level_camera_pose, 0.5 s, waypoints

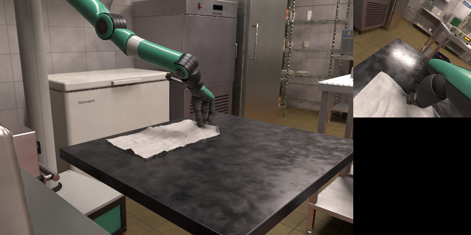R 105 332 1230, -1 100 0, 71 1 70, 0, tips 22 49 155, 30 65 156, 5 62 155. Camera 1116, 0 25 97, 100 0 0
R526583557499600500571501570000t500500500i500500500m500500500

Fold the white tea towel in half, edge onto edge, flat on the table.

R525579556506600506571492570000t500513496i499490497m501496498
